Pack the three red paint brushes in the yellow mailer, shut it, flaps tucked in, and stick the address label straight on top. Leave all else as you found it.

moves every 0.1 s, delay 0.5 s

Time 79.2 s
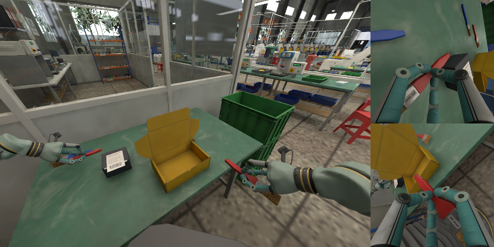C533 R552595321446562557543579455008t500493643i514505645m486505645e633589248 L365615364555569547553428545007t500506641i514496644m486497645e358561272

Rt501501500 L565475479501505498500
Rt501501500 L567478480501505498500
Rt501501500 L568479480501505498500
Rt501501500i480497490 L568480480501505499500i481504490
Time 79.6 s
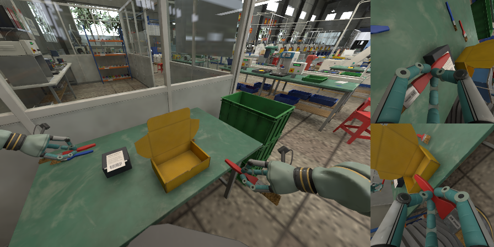C533 R552595322446562557543579455008t500493643i514505645m486505645e633589248 L372597354558568545554427542007t500506641i514496644m486497645e356545260

Rt501500500i481497490m519496490 L568481481501504499500
Rt501500500i481497491m519497490 L569483482501504499500m520503489
Rt501499500i482498491m518497491 L569486484501504498500
Rt501499500 L571491487501505498500m521503489
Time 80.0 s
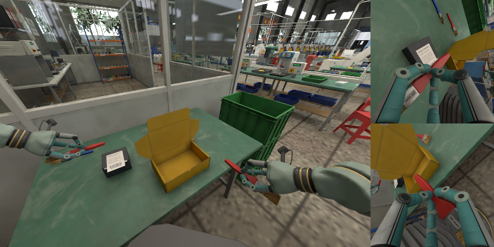C533 R552595322446562557543578455008t500492643i514505645m486505645e633589248 L392588347561567543555425538007t500506641i514496644m486497645e355539252

L571496490501505498500
Rt501501500i480496490m519496490 L572502493500505498500i480503490
Rt501502499i479496489m520496489 L571506495500505498500
L570509497500504498500e512595567
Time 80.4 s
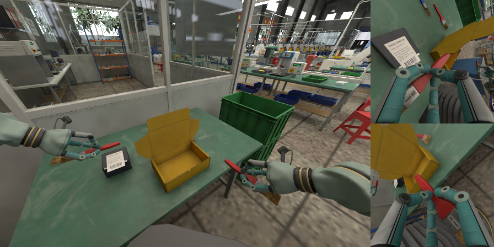C533 R552595322446562557543578455008t500492643i514505645m486505645e633589248 L413582341564566540556425535007t500506641i514496644m486497645e356535250

Rt501502499i480496489 L569509499501503498500
Rt501501500i480496490 L570508500502503498500
L570508500502503498500
Rt501501500 L568508499502504499500
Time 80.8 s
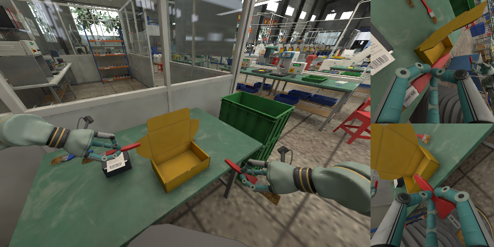C533 R552595322446562557543578455009t500492643i514505645m486505645e632589248 L436581337567565537557424531007t500506641i514496644m486496645e356539258

Rt501500500i481497490m519496490 L559507498501503499500
Rt501500500 L545505498
Rt501499500i482497491m518497491 L529503498
Rt501500500 L514501499501501500500
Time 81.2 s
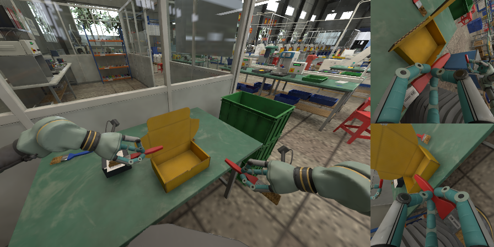C533 R552594322446562557543578455008t500493643i514505645m486505645e633589248 L459584336570563534556423529007t500506641i514496644m486496645e362568280

Rt501500500
Rt501501500i481497490 Lt500499500
Li479503489m522503488
Rt501500500i482497491
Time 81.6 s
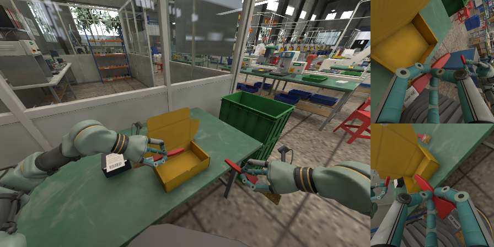C533 R552594321446562557543579455009t500492643i514505645m486505645e632588248 L479587336572562532556421526007t500506641i514496644m486496645e376581298

Rt501500500
Rt501500500
Rt501500500m517497491
Rt501500500i483498491 L499499499i479504489
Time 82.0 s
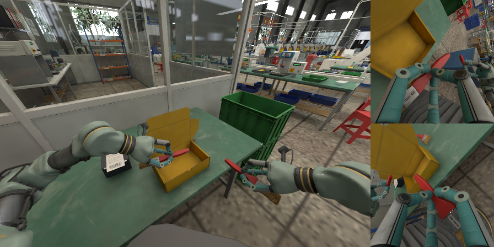C533 R552594321445562557543579455009t500492643i514505645m486505645e632589248 L482587336572562532557421525007t500506641i514496644m486496645e379582302

Rt501500500
Rt501500500
Rt501500500i482497491m518497491 L499499499
Rt501500500i481496491
Rt501501500 Lt500500499
Rt501501500i481497491 Lt500501500
Rt501500500i482497491 B500497504
Ri483497491m517497491 B501490514
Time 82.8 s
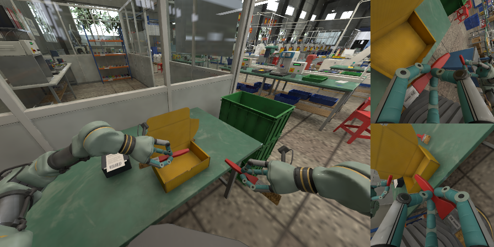C533 R552594321445562557543579455009t500492643i514505645m486505645e632589248 L482587336572562532557421524007t500506641i514495645m486496645e379582301

Rt501499500i483498492m517497492 B502481527
Rt501499500 B504472540
Rt501500500 B505464551
Rt501501500i481496490m518497491 B507457561
Rt501502499m518496490 B508451569
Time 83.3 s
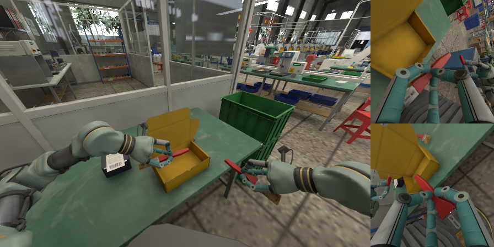C533 R552594321446562557543579455008t500492644i514505645m486505645e633589248 L482587336572562532556421524007t500506641i514496644m486496645e379582301

Rt501501499 B509447576
Rt501501500i482497491m518497491 Lm523503488 B509443581
Rt501501500i481497490 Lt500500501 B510441584
Rt501502499i480496489m519496490 B511440585
